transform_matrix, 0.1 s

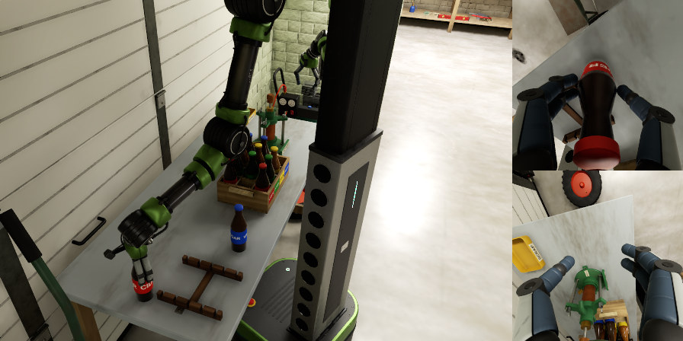R 446 -579 243, 0 0 -100, -97 -24 0, 68, tips 0 -43 145, 12 42 147, -12 42 147. L 143 629 105, 1 0 -100, 96 -28 0, 57, tips 0 37 146, 12 -36 147, -12 -36 147. Base. Camera -654 1039 1040, 54 -62 -56, -74 -67 2
right matrix: 0.236 -0.972 -0.003 0.446 -0.972 -0.236 -0.001 -0.579 0.000 0.003 -1.000 0.243; gripper: 0.068; thumb: 0.000 -0.043 0.145; index: 0.012 0.042 0.147; middle: -0.012 0.042 0.147
left matrix: 0.280 0.960 0.005 0.143 0.960 -0.280 0.002 0.629 0.003 0.005 -1.000 0.105; gripper: 0.057; thumb: 0.000 0.037 0.146; index: 0.012 -0.036 0.147; middle: -0.012 -0.036 0.147
base: 0.000 0.000 0.000

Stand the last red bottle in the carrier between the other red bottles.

right matrix: 0.236 -0.972 -0.002 0.446 -0.972 -0.236 0.000 -0.579 0.000 0.002 -1.000 0.243
left matrix: 0.280 0.960 0.005 0.143 0.960 -0.280 0.002 0.629 0.003 0.004 -1.000 0.105; gripper: 0.055; thumb: 0.000 0.035 0.146; index: 0.012 -0.034 0.147; middle: -0.012 -0.034 0.147
